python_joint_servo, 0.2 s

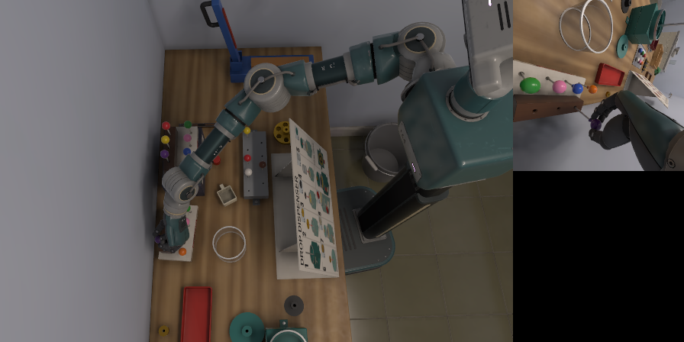R joints 71 11 -95 45 -76 34 63, 734 37 149, 76 4 -65, -40 81 -42, 16, tips 15 30 125, 24 60 126, 7 62 125, -10 43 56, -22 42 51. Torso joints 873. Camera 514 282 1268, -7 -33 -94, -98 19 1
arm.servo_j([1.235, 0.186, -1.667, 0.784, -1.332, 0.591, 1.091])
arm.gripper.move(0.016)
arm.move_thumb(0.015, 0.030, 0.125)
arm.move_index(0.024, 0.060, 0.126)
arm.move_middle(0.007, 0.062, 0.125)
arm.move_ring(-0.010, 0.043, 0.056)
arm.move_little(-0.022, 0.042, 0.051)
torso.move(0.873)

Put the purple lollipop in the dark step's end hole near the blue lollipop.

arm.servo_j([1.231, 0.171, -1.665, 0.759, -1.329, 0.598, 1.079])
arm.gripper.move(0.001)
arm.move_thumb(0.016, 0.041, 0.122)
arm.move_index(0.023, 0.055, 0.124)
arm.move_middle(0.006, 0.058, 0.124)
